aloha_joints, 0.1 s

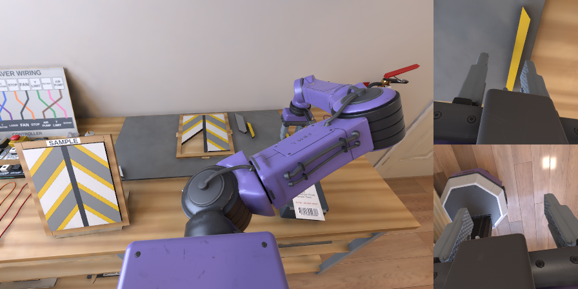R joints 169 -16 -18 130 40 -55 -19, 377 -312 146, 0 0 -100, 0 -100 0, 94. L joints 112 12 -67 83 85 -79 24, 389 641 58, 0 0 -100, 100 -7 0, 44. Torso joints 634. Base. Head 86 45. Camera 56 81 593, 5 71 -71, 100 -7 0
[1.962, 0.202, -1.163, 1.450, 1.484, -1.385, 0.424, 0.47, 2.958, -0.274, -0.319, 2.267, 0.690, -0.966, -0.326, 1.00, 0.634, 0.000, 0.000, 0.000, 1.500, 0.785]

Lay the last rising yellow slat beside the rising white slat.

[1.948, 0.200, -1.148, 1.409, 1.489, -1.390, 0.497, 0.47, 2.960, -0.274, -0.319, 2.267, 0.690, -0.968, -0.325, 1.00, 0.633, 0.000, 0.000, 0.000, 1.500, 0.785]
